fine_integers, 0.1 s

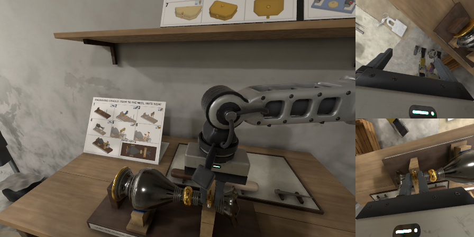R 336 -129 182, 0 0 -100, 41 91 0, 17. L 380 300 308, 0 0 -100, 0 -100 0, 110. Base. Camera 131 -17 463, 90 -17 -39, -19 -98 0
33558,-12931,18222,6520,30716,73,1687,38041,29956,30834,31400,28,15,11000,0,0,0

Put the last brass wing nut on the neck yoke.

33559,-12926,17802,6518,30714,67,18,38044,29955,30835,31400,27,15,11000,-6,-10,-4
